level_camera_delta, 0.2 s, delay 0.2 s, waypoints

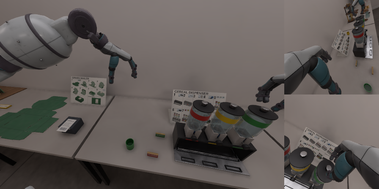R 548 257 319, -4 100 -1, 19 2 98, 42, tips 22 27 153, 30 89 154, 5 89 154. L -97 201 460, -1 100 1, -82 0 -57, 110, tips 21 7 153, 30 -123 155, 6 -123 155. Base. Camera 685, 0 56 83, 100 0 0

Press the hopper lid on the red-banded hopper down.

R486456518500520499500t500500500i500500500m500499500 L499500500500500500501t500501500i500500500m500501500 B500500500
